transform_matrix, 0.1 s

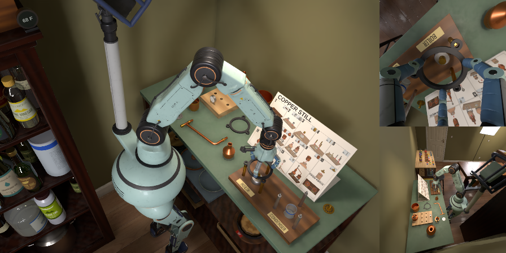R 318 -318 995, 0 1 -100, 91 41 1, 88, tips 0 -50 147, 45 26 147, -46 27 146. Base. Camera -386 -792 2157, 38 54 -75, 82 -57 0
matrix: -0.411 0.912 0.003 0.318 0.912 0.411 0.011 -0.318 0.009 0.007 -1.000 0.995; gripper: 0.088; thumb: 0.000 -0.050 0.147; index: 0.045 0.026 0.147; middle: -0.046 0.027 0.146
base: 0.000 0.000 0.000

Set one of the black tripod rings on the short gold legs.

matrix: -0.411 0.912 0.003 0.318 0.912 0.411 0.011 -0.317 0.009 0.007 -1.000 0.990; gripper: 0.073; thumb: 0.000 -0.023 0.140; index: 0.011 0.006 0.136; middle: -0.013 0.008 0.137
